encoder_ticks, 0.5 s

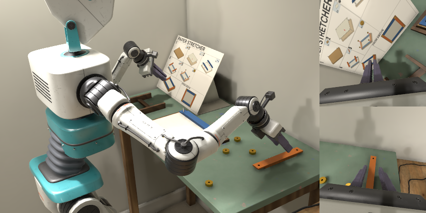R joints 29 67 -23 93 -123 62 21, 586 -503 61, 63 -8 -77, -12 -99 1, 46. L joints 33 8 -16 117 -1 -106 -38, 575 214 122, 68 10 -72, -55 -57 -61, 6. Torso joints 337. Base. Camera -365 -1206 771, 49 76 -43, 82 -56 -7
2378,2814,1791,3111,645,2749,2289,46,2425,2143,1863,3378,2039,837,1621,6,337,0,0,2048

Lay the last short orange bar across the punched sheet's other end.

2360,2797,1783,3098,621,2719,2301,46,2426,2143,1863,3378,2039,837,1621,8,337,0,0,2048
